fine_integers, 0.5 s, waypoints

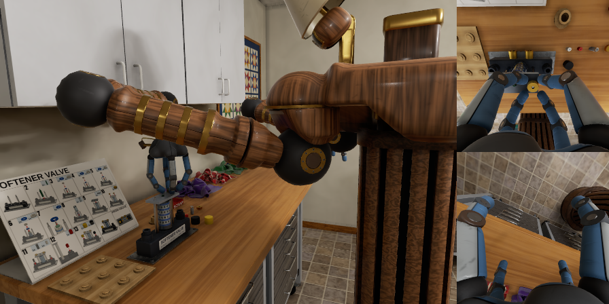R 248 -723 1132, 0 0 -100, 24 97 0, 195, tips 0 -110 179, 109 0 179, 0 109 179, -109 0 179. L 578 103 1137, 0 0 -100, 77 -64 0, 35, tips 0 28 179, 27 0 179, 0 -28 179, -28 0 178. Base. Camera -104 876 1411, 50 -85 -15, -87 -50 -3
24767,-72302,113246,-3875,-31155,-28,19540,0,-10958,17893,10939,2,17899,0,10938,17899,-10939,2,17899,57809,10335,113705,28436,13328,-52,3542,0,2752,17879,2745,-6,17895,-14,-2750,17881,-2791,-33,17837,0,0,0

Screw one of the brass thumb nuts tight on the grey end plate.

24774,-72276,113283,-3773,-31149,11,19540,0,-10955,17894,10935,2,17900,0,10935,17900,-10935,2,17900,57809,10335,113505,28445,13309,-52,1782,0,1977,17861,1843,-6,17911,-14,-1725,17884,-1577,-32,17899,7,16,10
